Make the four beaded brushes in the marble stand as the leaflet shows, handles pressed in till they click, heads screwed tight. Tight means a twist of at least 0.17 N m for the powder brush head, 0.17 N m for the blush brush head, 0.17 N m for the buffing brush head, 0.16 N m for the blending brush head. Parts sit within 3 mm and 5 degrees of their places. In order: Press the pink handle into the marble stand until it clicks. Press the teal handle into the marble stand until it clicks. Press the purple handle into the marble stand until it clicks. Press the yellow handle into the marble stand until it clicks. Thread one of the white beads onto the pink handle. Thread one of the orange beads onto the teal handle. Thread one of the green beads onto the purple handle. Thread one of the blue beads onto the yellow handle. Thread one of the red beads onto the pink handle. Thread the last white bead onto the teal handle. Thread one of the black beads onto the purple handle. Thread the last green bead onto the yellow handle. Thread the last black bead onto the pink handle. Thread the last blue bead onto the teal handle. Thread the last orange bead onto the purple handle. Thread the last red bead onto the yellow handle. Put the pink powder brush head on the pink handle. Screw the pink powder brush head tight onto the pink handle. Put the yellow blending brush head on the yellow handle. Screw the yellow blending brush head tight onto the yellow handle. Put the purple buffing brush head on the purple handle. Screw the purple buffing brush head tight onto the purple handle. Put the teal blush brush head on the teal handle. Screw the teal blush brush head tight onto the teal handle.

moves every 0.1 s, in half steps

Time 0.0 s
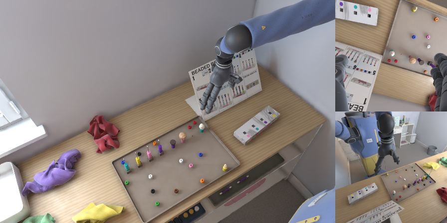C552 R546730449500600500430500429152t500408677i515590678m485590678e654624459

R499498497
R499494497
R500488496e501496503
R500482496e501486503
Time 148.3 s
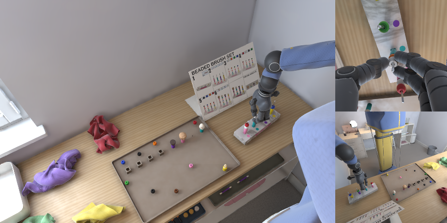C552 R598785462499600504532504405007t500485677i515515678m485514677e686644424

Rt500502499i500498499m500499499
Rt500501500i500501500m500500501
Rt500499500i500502500m500502500
Rt500497500i500503500m500503500
Rt500496500i500504500m500504500
Rt500494500i500506500m500506500
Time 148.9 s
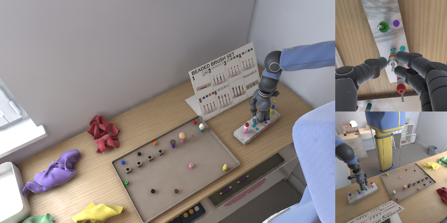C552 R598786462499600504532504405015t500481677i515518678m485518678e686644424

Ri500504500m500504500
hold
hold
Rm500501500
R499480497
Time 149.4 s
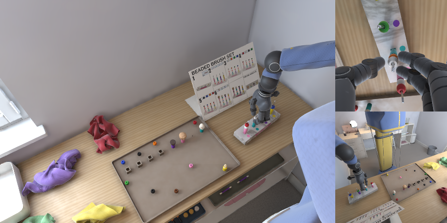C552 R598786462499600504532504405022t500477677i515522678m485521678e686644424

R499452497
R497424496t500498499i500501500m500502500
R495404496
R471422490498506499500t500499500
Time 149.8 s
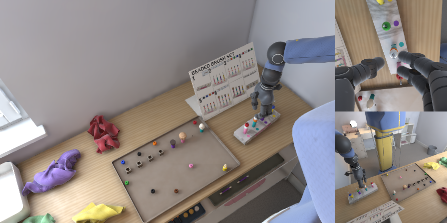C552 R597771461498600504532504405024t500476676i515522678m485523678e691642420

R431464482498514499500
R402500477498520499500e422492560
R396514476498522499500e410492561
R397516474498522499500e410498556
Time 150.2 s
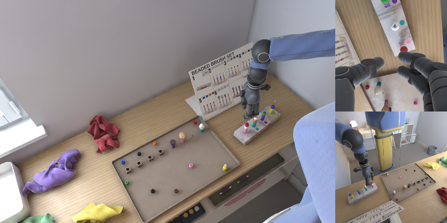C552 R579769458499600503519503402025t500476677i515522678m485523678e676640431

R399516469500522500500e408504551
R399514469499522502500e407510546
R400514472499522502500e407512541
R400516473499520502500e401510539
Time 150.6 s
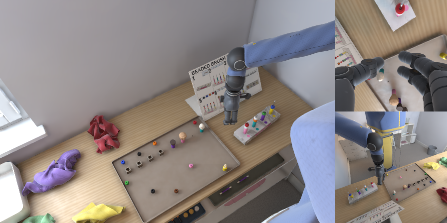C552 R557773452500600503502503400025t500476677i515522678m485523678e655642441

R397516474499520502500
R398518473500522500500
R398516473500522500500
R398516473499520502500
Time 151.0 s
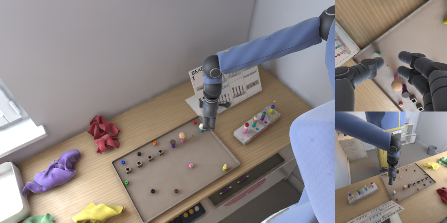C552 R534777447500600502485502401025t500476677i515522678m485523678e631645449

R400516473499522502500e404520515
R400516472499522502500e401518512
R399516471499520502500e401522507
R398516473500520500500e401526503
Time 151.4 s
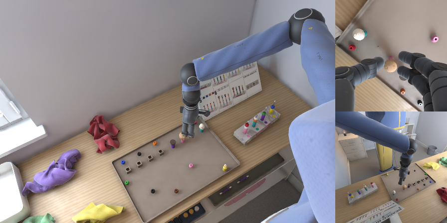C552 R512782441500600501470501405025t500476677i515522678m485523678e608649451

R399514475500522500500e401526498
R400518473500522500500e401526494
R398518473501522503500e407528490
R398514473501522503500
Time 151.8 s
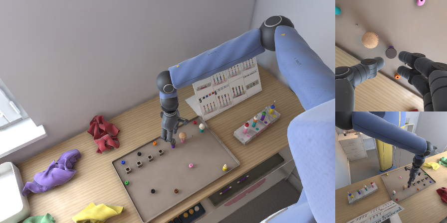C552 R489786436500600501454501411025t500476677i515522678m485523678e586654450

R400516472500520500500
R398516473500520500500
R397516474501522503500
R401518474501522503500e412528471
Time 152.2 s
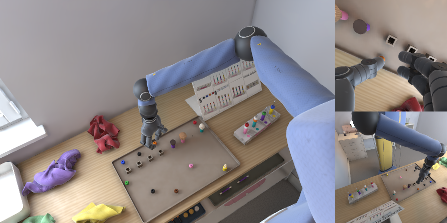C552 R470790431501600500442501419025t500476677i515522678m485523678e565661445

R403516475502520501500e407522466
R422518478502516501500e426524469
R448524484499512502500
R475520492
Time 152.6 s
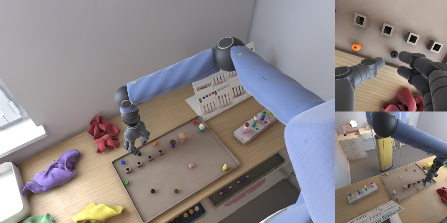C552 R450795427501600500430500428025t500476677i515522678m485523678e548666439

R491508496502502501500
R499500497
hold
hold
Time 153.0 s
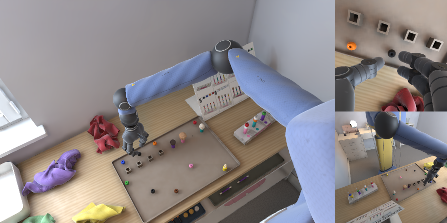C552 R449797426500600500430500429025t500476677i515522678m485523678e547667438

hold
R501516498503500499500t500501500
R503534499504500497500m500499500
R504542497504500497500
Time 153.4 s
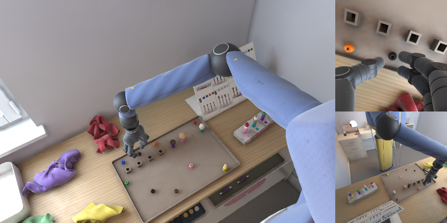C552 R449802427502600502430502429024t500477677i515522678m485523678e545669437

R501536498504500497500
R501532498t500499500
R501528498
R502516496
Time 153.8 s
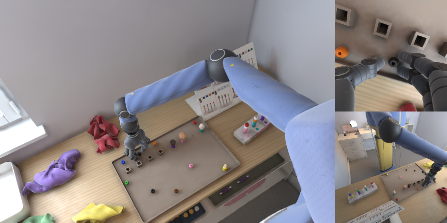C552 R449809427503600502430504429023t500476677i515522677m485522677e543674435

hold
Rt500505500i500497501m500497501
hold
Rt500505500i500496501m500496501
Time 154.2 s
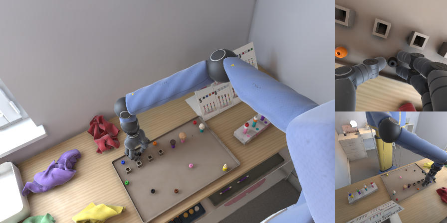C552 R449809426502600502430503429017t500480677i515520678m485520678e543674435

Rt500505500i500495500m500495500
Rt500505500i500495500m500495500
Rt500505500i500495500m500495500
Rt500502500i500499500m500495500
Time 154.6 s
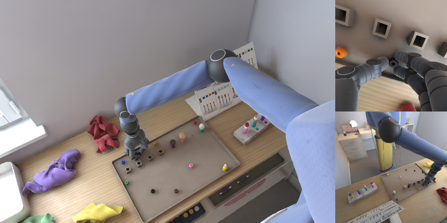C552 R449809426502600502430503429009t500484677i515516678m485515678e544674435

Rm500499500
Rt500504498i500497499m500498499
Rt500505498i500496499m500498499
R501488498t500505498m500497499
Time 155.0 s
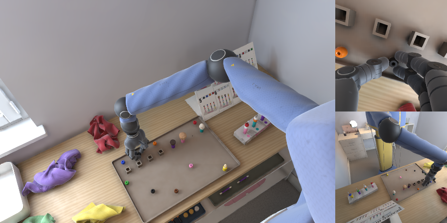C552 R449809427502600502430503429008t500485677i515516678m485515678e544674435

R501464498e497476505
R501446498
R501446498
R501462498
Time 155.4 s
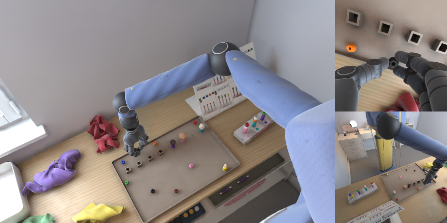C552 R449799427502600503430504429007t500485677i515516678m485515678e545668437

R499480497
hold
hold
R529492505500494500500
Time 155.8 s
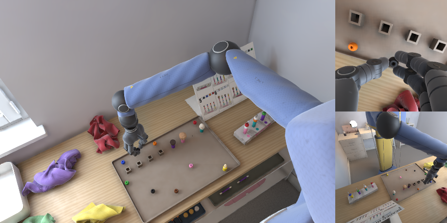C552 R450798427502600503430504428007t500485677i515516678m485515678e545667437

R562484515500488500500
R587478522500484500500
R601476525500480500500e592474536
R605476527500478500500e595470533
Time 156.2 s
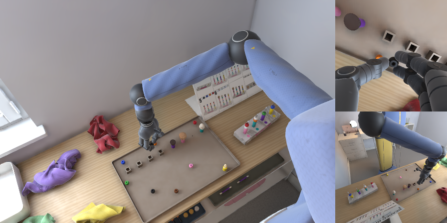C552 R470794432502600504440504420007t500485677i515516678m485515678e562662444

R603476526498480499500e595470528
R602476527498480499500
R605478527501480498500
R607476527501480498500
